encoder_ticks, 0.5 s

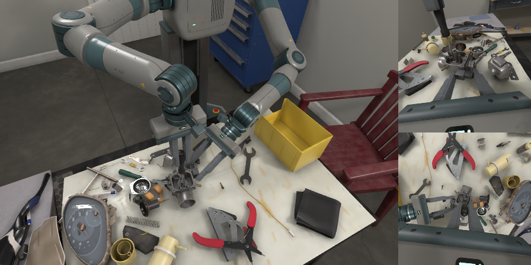R joints 101 46 -101 79 98 -89 33, 692 -378 209, -1 0 -100, -1 -100 0, 19. L joints 61 -1 -80 69 -102 32 -22, 644 -317 50, 16 -84 -52, -98 -19 1, 54. Torso joints 652. Camera 1120 -538 815, -60 30 -74, 44 90 1
3202,2573,895,2945,3168,1040,2419,19,2739,2039,1138,2836,883,2411,1802,54,652

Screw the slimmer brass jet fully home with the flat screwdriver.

3217,2575,871,2947,3177,1051,2991,0,2740,2038,1138,2835,885,2412,1800,48,652
